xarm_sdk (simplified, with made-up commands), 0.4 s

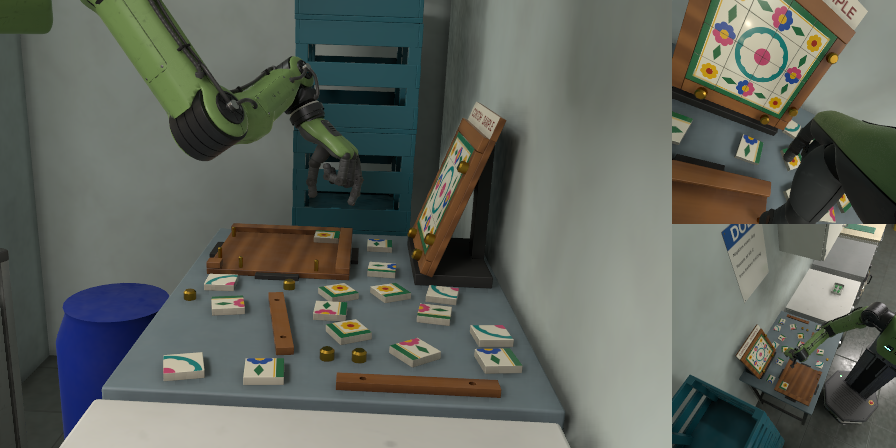R 402 -431 988, -8 6 -99, 3 -100 -6, 42, tips 15 8 125, 15 86 125, 6 43 74, -10 41 66. Base. Camera -721 -940 1283, 88 39 -27, 41 -91 3
arm.set_servo_cartesian([401.6, -431.4, 988.1, -176.3, 4.4, 1.9])
arm.set_gripper_position(369)
arm.move_thumb(15.4, 7.8, 124.5)
arm.move_index(15.1, 85.5, 125.3)
arm.move_middle(6.2, 43.4, 74.2)
arm.move_ring(-10.2, 40.5, 66.1)
base.move(0.0, 0.0, 0.0)

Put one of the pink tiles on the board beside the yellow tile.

arm.set_servo_cartesian([372.2, -443.3, 965.7, -179.0, 3.0, 5.0])
arm.set_gripper_position(430)
arm.move_thumb(15.4, 2.8, 124.5)
arm.move_index(15.1, 90.5, 125.3)
arm.move_middle(6.2, 43.5, 73.8)
arm.move_ring(-10.2, 40.5, 66.2)
